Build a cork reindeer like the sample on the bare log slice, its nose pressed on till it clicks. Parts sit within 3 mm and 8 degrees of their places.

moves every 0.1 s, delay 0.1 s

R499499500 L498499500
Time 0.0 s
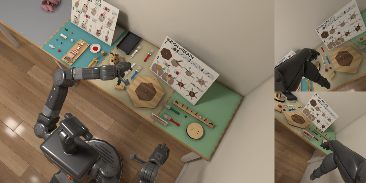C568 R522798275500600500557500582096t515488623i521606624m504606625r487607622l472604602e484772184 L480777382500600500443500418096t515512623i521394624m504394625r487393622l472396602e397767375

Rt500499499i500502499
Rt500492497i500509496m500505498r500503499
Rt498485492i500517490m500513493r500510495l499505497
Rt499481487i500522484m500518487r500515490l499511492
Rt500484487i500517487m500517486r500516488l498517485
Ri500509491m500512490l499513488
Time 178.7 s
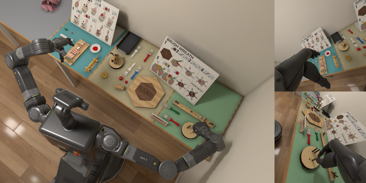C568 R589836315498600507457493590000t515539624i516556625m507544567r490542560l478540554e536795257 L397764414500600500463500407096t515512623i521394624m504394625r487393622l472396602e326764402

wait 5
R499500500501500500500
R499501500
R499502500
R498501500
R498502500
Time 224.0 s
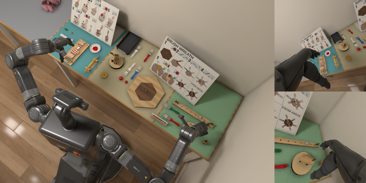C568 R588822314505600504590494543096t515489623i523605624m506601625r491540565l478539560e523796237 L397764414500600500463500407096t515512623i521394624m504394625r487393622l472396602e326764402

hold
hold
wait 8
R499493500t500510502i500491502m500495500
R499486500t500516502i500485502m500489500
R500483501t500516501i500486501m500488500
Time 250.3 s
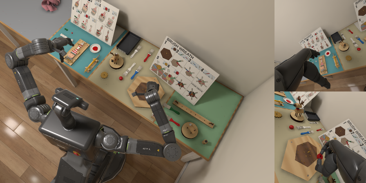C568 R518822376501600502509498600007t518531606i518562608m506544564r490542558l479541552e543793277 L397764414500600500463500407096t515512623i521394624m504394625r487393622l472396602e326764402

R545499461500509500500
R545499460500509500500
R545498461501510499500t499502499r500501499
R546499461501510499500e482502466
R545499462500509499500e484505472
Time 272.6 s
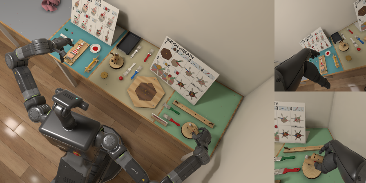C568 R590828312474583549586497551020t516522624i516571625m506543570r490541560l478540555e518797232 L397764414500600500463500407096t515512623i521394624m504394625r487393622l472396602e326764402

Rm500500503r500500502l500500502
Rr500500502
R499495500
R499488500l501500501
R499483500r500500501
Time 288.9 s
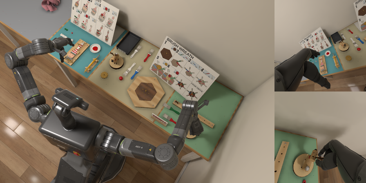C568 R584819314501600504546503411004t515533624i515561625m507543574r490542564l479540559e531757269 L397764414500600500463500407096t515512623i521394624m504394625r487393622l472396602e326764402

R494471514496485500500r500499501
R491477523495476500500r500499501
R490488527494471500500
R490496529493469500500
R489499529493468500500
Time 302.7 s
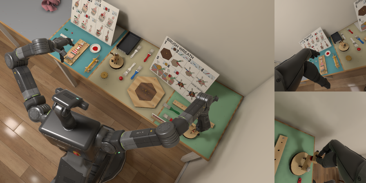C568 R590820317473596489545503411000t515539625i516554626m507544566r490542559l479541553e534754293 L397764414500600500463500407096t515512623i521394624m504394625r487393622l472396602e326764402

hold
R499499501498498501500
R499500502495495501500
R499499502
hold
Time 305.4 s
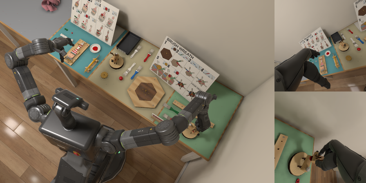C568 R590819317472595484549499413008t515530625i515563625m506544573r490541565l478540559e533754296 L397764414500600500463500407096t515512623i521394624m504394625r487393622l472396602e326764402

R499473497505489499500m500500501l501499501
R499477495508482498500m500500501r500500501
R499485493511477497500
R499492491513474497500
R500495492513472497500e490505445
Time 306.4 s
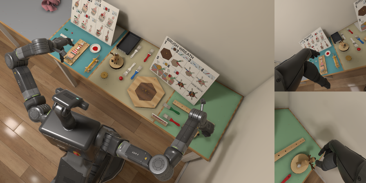C568 R591808313486599502594514469008t515530625i515563625m506544574r490540566l479539560e524755257 L397764414500600500463500407096t515512623i521394624m504394625r487393622l472396602e326764402

R500497492513473496500
R500497492513473497500
R501497492513472497500
R502499493513473496500
R502502493512474496500
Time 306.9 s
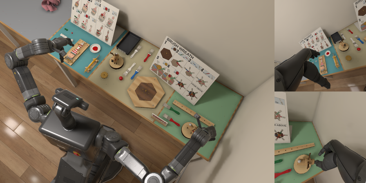C568 R592807309486597521596508525008t515530625i515563625m506544574r490540566l479539560e519767239 L397764414500600500463500407096t515512623i521394624m504394625r487393622l472396602e326764402

R501504494510477497500
R500507496508483498500
R500506498505490499500
R500503499
hold
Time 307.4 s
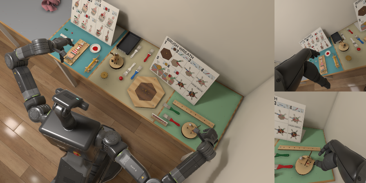C568 R593810307482594530585499552008t515530625i515563625m506544574r490540566l479539560e518779234 L397764414500600500463500407096t515512623i521394624m504394625r487393622l472396602e326764402

hold
hold
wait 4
R496507504
R493516508
R491521511
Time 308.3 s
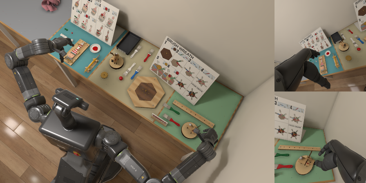C568 R593811307482594530585499553008t515530625i515563625m506544574r490540566l479539560e518779234 L397764414500600500463500407096t515512623i521394624m504394625r487393622l472396602e326764402

R491520512
R493514510
R494507508
R496502506
R497500505
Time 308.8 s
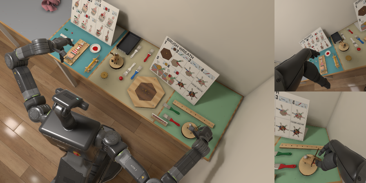C568 R589820312482594530585499553008t515530625i515563625m506544574r490540566l479539560e518779234 L397764414500600500463500407096t515512623i521394624m504394625r487393622l472396602e326764402

R497499505
R497498505
R497498504
R498498503
R498499502
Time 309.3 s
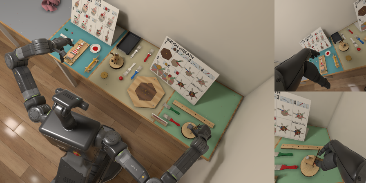C568 R588820314482594530585499553008t515530625i515563625m506544574r490540566l479539560e518779234 L397764414500600500463500407096t515512623i521394624m504394625r487393622l472396602e326764402

hold
R499499501
hold
hold
hold
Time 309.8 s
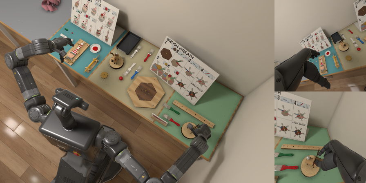C568 R588820315482594530585499553008t515530625i515563625m506544574r490540566l479539560e518779234 L397764414500600500463500407096t515512623i521394624m504394625r487393622l472396602e326764402

hold
hold
hold
hold
R500499499
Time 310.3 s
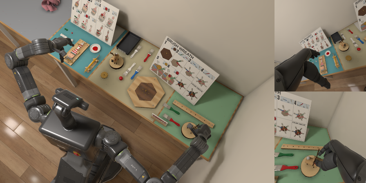C568 R588820315482594530585499553008t515530625i515563625m506544574r490540566l479539560e518779234 L397764414500600500463500407096t515512623i521394624m504394625r487393622l472396602e326764402

R501499498
R501499498
R501499498
R501499498
R500499497
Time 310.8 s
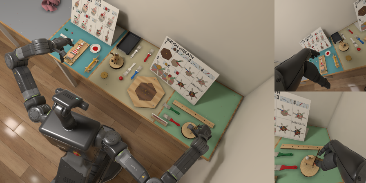C568 R588821314482594530585499553008t515530625i515563625m506544574r490540566l479539560e518779234 L397764414500600500463500407096t515512623i521394624m504394625r487393622l472396602e326764402

hold
hold
hold
R503492494
R507483488
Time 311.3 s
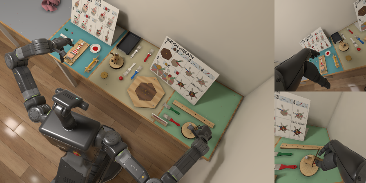C568 R589821313482594530585499553008t515530625i515563625m506544574r490540566l479539560e518779234 L397764414500600500463500407096t515512623i521394624m504394625r487393622l472396602e326764402

R511472482
R511467481
R509469484
R506476489
R503486495
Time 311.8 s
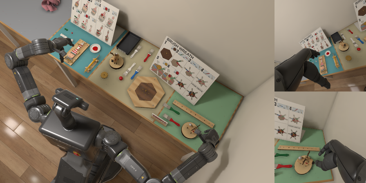C568 R594807305482594530585499553008t515530625i515563625m506544574r490540566l479539560e519779234 L397764414500600500463500407096t515512623i521394624m504394625r487393622l472396602e326764402

hold
hold
R499499500
hold
hold
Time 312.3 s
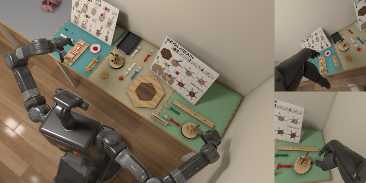C568 R594805304482594530585499553008t515530625i515563625m506544574r490540566l479539560e519779235 L397764414500600500463500407096t515512623i521394624m504394625r487393622l472396602e326764402

hold
hold
hold
hold
hold
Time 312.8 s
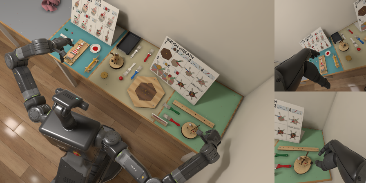C568 R594805304482594530585499553008t515530625i515563625m506544574r490540566l479539560e519779235 L397764414500600500463500407096t515512623i521394624m504394625r487393622l472396602e326764402

done
